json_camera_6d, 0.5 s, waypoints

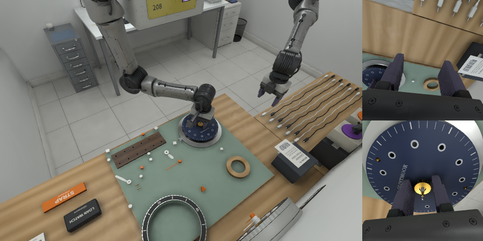R 91 12 898, -2 64 77, -91 -32 25, 33. L 374 -97 826, -1 64 77, 63 60 -49, 60. Base. Camera 756, 2 -64 -77
{"right": {"position": [0.091, 0.012, 0.898], "rotation": [-0.406, 0.700, -0.588, -0.914, -0.322, 0.248], "gripper": 0.033}, "left": {"position": [0.374, -0.097, 0.826], "rotation": [0.777, -0.478, 0.410, 0.629, 0.605, -0.488], "gripper": 0.060}, "base": [0.000, 0.000, 0.000]}

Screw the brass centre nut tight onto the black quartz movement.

{"right": {"position": [0.092, 0.013, 0.897], "rotation": [0.157, 0.763, -0.627, -0.987, 0.110, -0.114], "gripper": 0.033}, "left": {"position": [0.374, -0.097, 0.826], "rotation": [0.777, -0.478, 0.410, 0.629, 0.605, -0.488], "gripper": 0.060}, "base": [0.000, 0.000, 0.000]}
